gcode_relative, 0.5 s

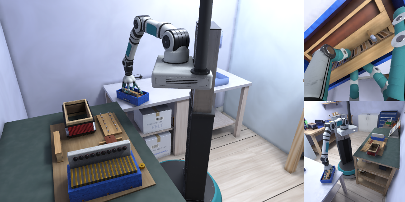R 429 -490 747, -1 -2 -100, 56 83 -2, 33, tips 0 -25 147, 100 -33 139, 15 20 146, -15 20 146, -100 -32 139. Base. Camera 49 1211 1510, 10 -89 -44, -99 -11 -1

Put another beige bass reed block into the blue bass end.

G91 G1 X0.5 Y-0.6 Z19.3 A0.0 B0.0 C0.0 S32.3
M100 (index) 5.4 -1.8 -4.9
M100 (middle) -1.5 -1.1 0.5
M100 (ring) 1.3 -1.0 0.5
M100 (little) -7.8 -2.5 -7.1
